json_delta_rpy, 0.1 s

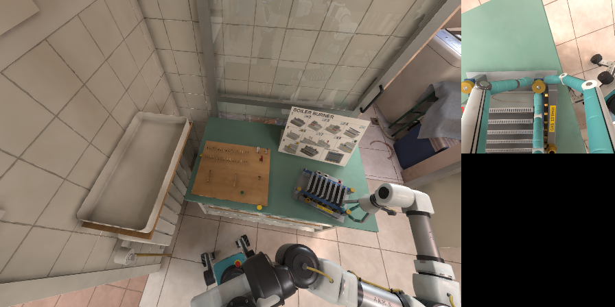R 112 -667 64, 0 0 -100, -16 99 0, 27, tips 0 -19 199, 19 9 199, -17 9 199. Base. Camera 153 -35 992, 47 -18 -86, -36 -93 -1

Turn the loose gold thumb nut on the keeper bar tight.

{"arm": {"position": {"x": 0.0, "y": 0.0, "z": 3.5}, "grip": 0.17}}
